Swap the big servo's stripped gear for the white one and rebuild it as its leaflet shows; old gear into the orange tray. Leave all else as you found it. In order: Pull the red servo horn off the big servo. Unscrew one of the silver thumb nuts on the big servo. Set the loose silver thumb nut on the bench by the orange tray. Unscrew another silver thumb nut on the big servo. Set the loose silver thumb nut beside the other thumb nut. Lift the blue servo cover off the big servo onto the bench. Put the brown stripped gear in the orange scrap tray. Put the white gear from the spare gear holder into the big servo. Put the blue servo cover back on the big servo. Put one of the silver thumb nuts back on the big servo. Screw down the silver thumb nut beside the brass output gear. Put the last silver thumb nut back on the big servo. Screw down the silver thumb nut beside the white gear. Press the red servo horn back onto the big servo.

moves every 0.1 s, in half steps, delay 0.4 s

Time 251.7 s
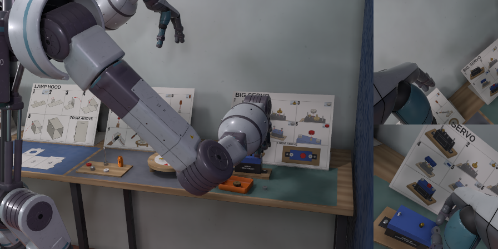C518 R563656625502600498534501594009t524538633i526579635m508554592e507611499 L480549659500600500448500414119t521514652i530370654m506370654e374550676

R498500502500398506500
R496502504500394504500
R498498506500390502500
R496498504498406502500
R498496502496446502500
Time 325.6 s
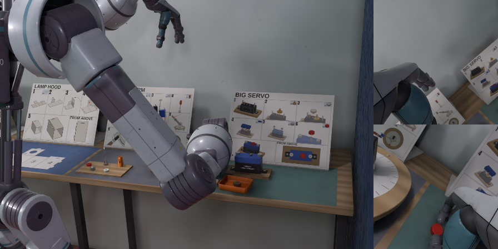C518 R523677634500600500532500595011t524535633i526580635m509554592e494621497 L480549659500600500448500414119t521514652i530370654m506370654e374550676

R500496498t500504499i500497500m500500496
R500486498m500500496
R500468500i501496499m500500496
R500450502m500500496
R500428502t501504499i501496499m500500496
R502414500m500500496
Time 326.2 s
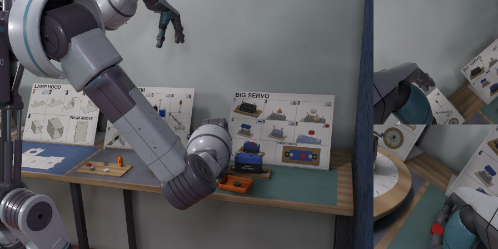C518 R523677634500600500532500595010t524536632i526579634m509554588e494621497 L480549659500600500448500414119t521514652i530370654m506370654e374550676

R514402498
R530404494m500501497
R562430489
R592468483
R608492481
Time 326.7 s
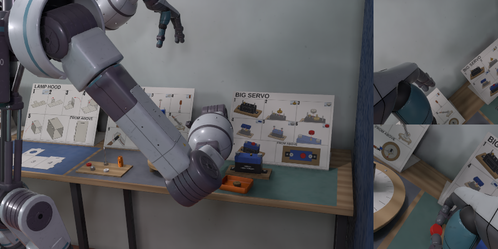C518 R523663634500600500532500595009t524537633i527578635m509554582e498618496 L480549659500600500448500414119t521514652i530370654m506370654e374550676

R604500481
R586504485
R566506487
R540512492
R520512496
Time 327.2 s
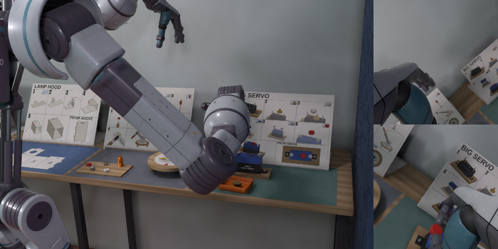C518 R540648631500600500532500595009t524537633i527578635m509555579e508609496 L480549659500600500448500414119t521514652i530370654m506370654e374550676

R506510500
hold
hold
hold
R500516498
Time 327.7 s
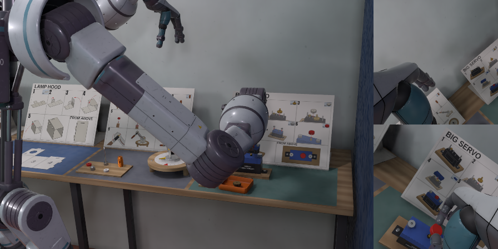C518 R555650628500600500532500595009t524537633i527578635m509555579e512605496 L480549659500600500448500414119t521514652i530370654m506370654e374550676

R498530498
R498532498
R500520500
R500512500
R500510500
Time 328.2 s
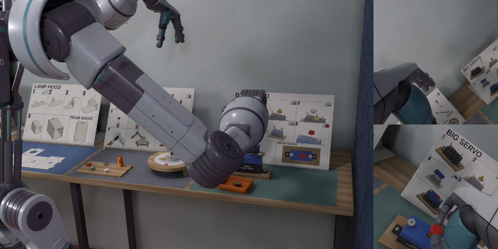C518 R555652628500600500532500595009t524537633i527578635m509555579e511606496 L480549659500600500448500414119t521514652i530370654m506370654e374550676

R500508500
R500510500
hold
hold
hold
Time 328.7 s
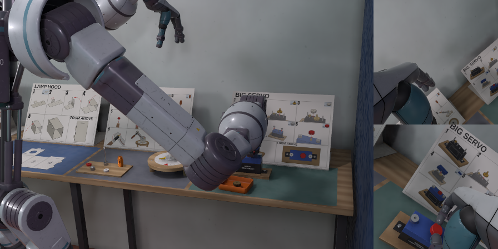C518 R555656628500600500532500595009t524537633i527578635m509555579e510607496 L480549659500600500448500414119t521514652i530370654m506370654e374550676

hold
Rt501503499i500497499m500501500
R500502500t500501500i500499500m500501500
Rt500499500i500501500m500499500
Rm500499500
Rt500499500i500501500
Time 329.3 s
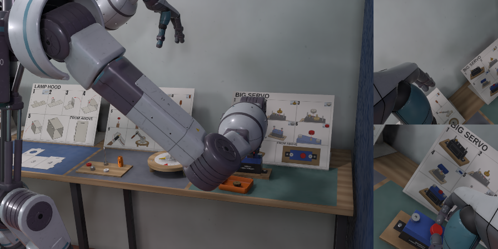C518 R555657628500600500532500595009t524537633i527578635m509555579e510607496 L480549659500600500448500414119t521514652i530370654m506370654e374550676

Rt500499500i500501500
Rt500496500i500503500
Ri500503500
Rt500498500i500503500m500500503
Rt500501500i499501500m500500507
R500498500m500500507
R500488500m500500508
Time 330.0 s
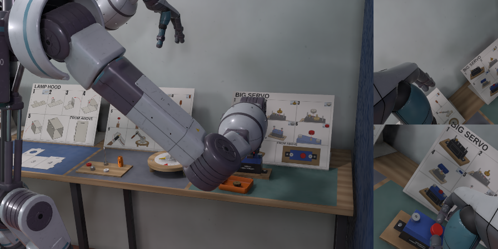C518 R555658628500600500532500595015t524533633i526581635m509555579e510608496 L480549659500600500448500414119t521514652i530370654m506370654e374550676

R500480500m499500507
R500484500
hold
R500500500m500500501
hold
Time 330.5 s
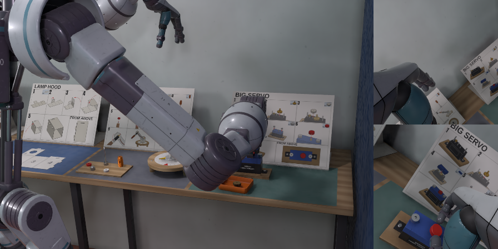C518 R555656628500600500532500595015t524533633i526583635m509554589e510607496 L480549659500600500448500414119t521514652i530370654m506370654e374550676

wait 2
Rt500503500i501496500
Rt500507500i501495500
Rt500509500i501495500
Rt500502500i500495500
Rt500499500i500495500
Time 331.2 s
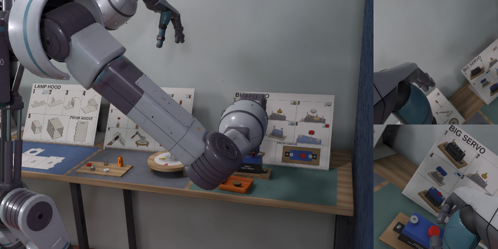C518 R555655628500600500532500595015t524533633i526583635m508554592e511607496 L480549659500600500448500414119t521514652i530370654m506370654e374550676

Rt500499500
Rt500502500i500499500
Rt500504500
Rt500501499i500497499
Rt500503498i501495498m500500496
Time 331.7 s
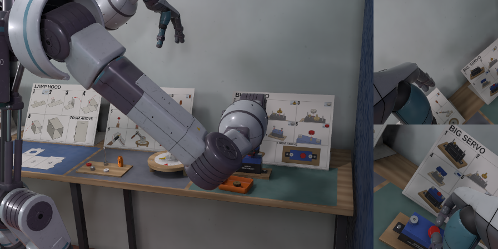C518 R555655628500600500532500595005t524539633i526575636m508554592e511607496 L480549659500600500448500414119t521514652i530370654m506370654e374550676

R500504500
R500508500t500501501i500502501m500500502
R500512500m500500503
R500512500i499504502
R500516500i499504502m500500501
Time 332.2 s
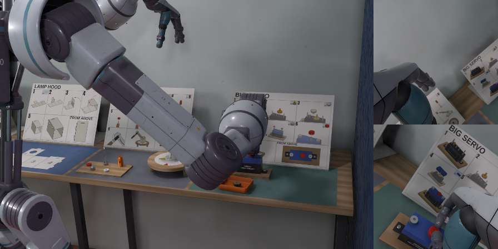C518 R555655628500600500532500595000t524543632i527570634m508554590e511607496 L480549659500600500448500414119t521514652i530370654m506370654e374550676

R500520500i499504502
R500524500t500499502i499505503
R500526500
R500526500i498506504
hold
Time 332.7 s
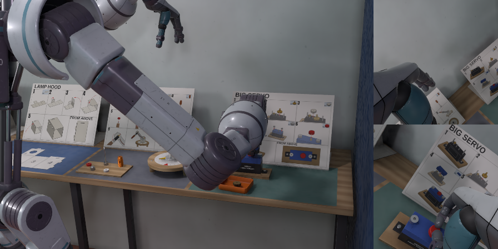C518 R555655628500600500532500595000t524544632i527571633m508554592e510607496 L480549659500600500448500414119t521514652i530370654m506370654e374550676

Rt500498503i498507505
hold
Rt500498504i498508506
R500522500t500493504i497513506
R500514500t500487504i497518505
R502508502t500483504i496522505
R502502502t500483503i496521504
R500496500t500485503i500500498
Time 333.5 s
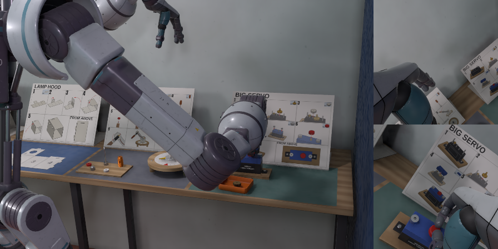C518 R555656628500600501532499595000t524544632i527571633m508554593e510607496 L479549659500600500448500414119t521514652i530370654m506370654e374550676

R498496498t500492501i501492497
R500494498t500504499i501491498
Rt500507498i501495499
R500508500t500507498
R500514502
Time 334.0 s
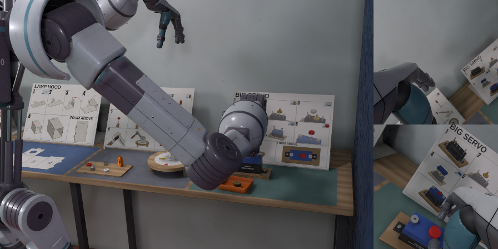C518 R555655628500600500532500595026t524526635i524590637m508554593e510607496 L480549659500600500448500414119t521514652i530370654m506370654e374550676

R500518500
R500518498
R500514498
hold
hold
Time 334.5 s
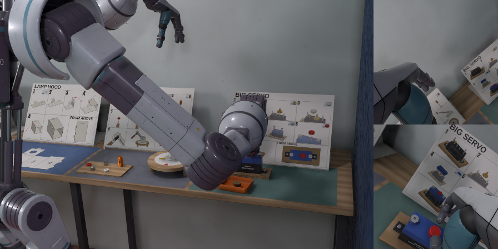C518 R555656628500600500532500595015t524533633i526583635m508554593e510607496 L480549659500600500448500414119t521514652i530370654m506370654e374550676

R498504500
hold
Rt500499500i500497500
R498502500t500501500i500495500
hold
R500500500t500503500i500496500
R500498500t500504500i500495500
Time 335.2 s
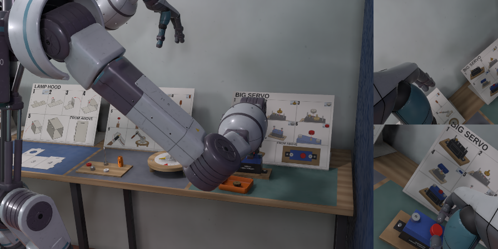C518 R555658628500600500532500595015t524533633i526583635m508554593e510608496 L480549659500600500448500414119t521514652i530370654m506370654e374550676

R500496500t500499500i500500501
R500494500t500501499i500499499m500500499
R500494500t501502499i501498498m500500496
hold
R500498498t500502500i500498500m500500496
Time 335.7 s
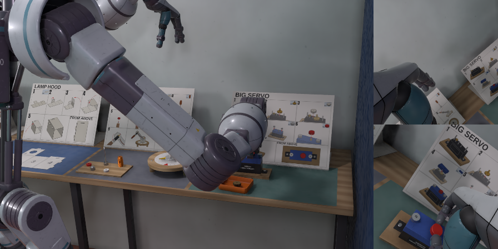C518 R555658628500600500532500595011t524535633i526578635m508554593e510608496 L480549659500600500448500414119t521514652i530370654m506370654e374550676

Ri500498500m500500496
Rt500502500m500500496
R500502500t500502499i500497499m500500496
Rt500501500i500499500m500500499
Rt500499500i501500500m500500502
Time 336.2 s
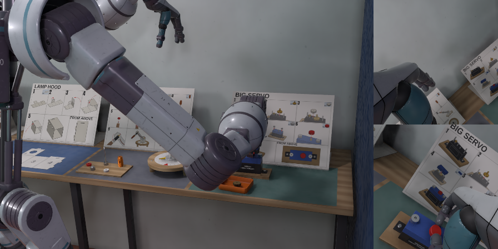C518 R555656628500600500532500595009t524536633i527577635m508554589e510607496 L480549659500600500448500414119t521514652i530370654m506370654e374550676

R500500500i500501500m500500503
R500498500t500499500
Rt500498500i499502500
R500496500t500497500i499504500m500500502
R500486500t500494500i499508500m500500504
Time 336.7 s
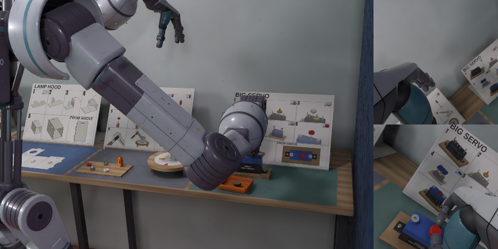C518 R555656628500600500532500595009t524537633i527577635m508554585e510607496 L480549659500600500448500414119t521514652i530370654m506370654e374550676

R500468500t500491502i499510500m500500504
R496446498t500490503i499511500m500500503
R484426496t498489508i498510506m500500502
R468416496t497489512i497510511
R450418495t497491514i497508514
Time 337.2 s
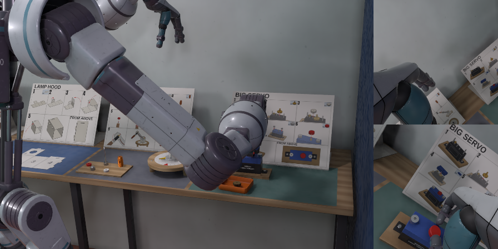C518 R555655628500600500532500595015t524533633i526582635m508554589e510607496 L480549659500600500448500414119t521514652i530370654m506370654e374550676

R446432493t499493511i498507511m500500501
R450448493t500497505
R466470494
R484488498
hold
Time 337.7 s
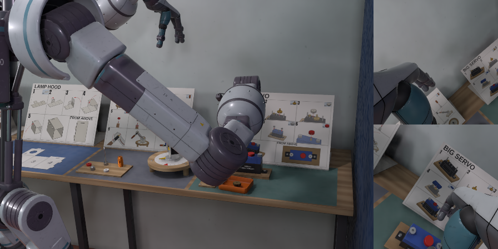C518 R549637627501600500532500595041t521515647i522600647m508554592e514603493 L480549659500600500448500414119t521514652i530370654m506370654e374550676

hold
R500500500
hold
hold
hold
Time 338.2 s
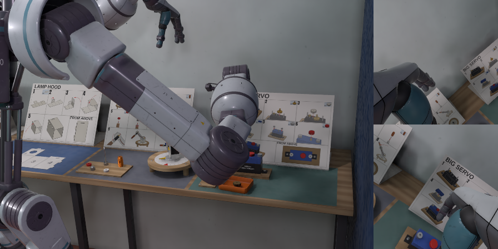C518 R541630626500600500532500595046t521513652i521603653m508554593e514602492 L480549659500600500448500414119t521514652i530370654m506370654e374550676

hold
hold
hold
hold
hold
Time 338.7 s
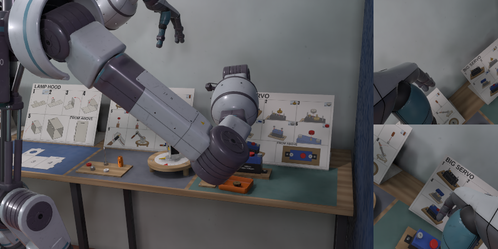C518 R541630626500600500532500595046t521513652i521603653m508554593e515601492 L480549659500600500448500414119t521514652i530370654m506370654e374550676

hold
hold
hold
hold
hold
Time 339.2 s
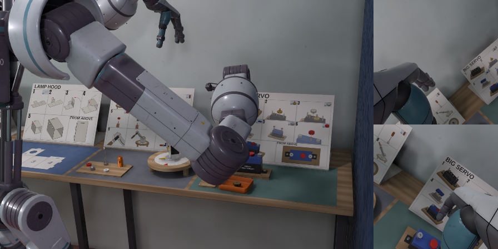C518 R541630626500600500532500595046t521513652i521603653m508554593e515601492 L480549659500600500448500414119t521514652i530370654m506370654e374550676

done
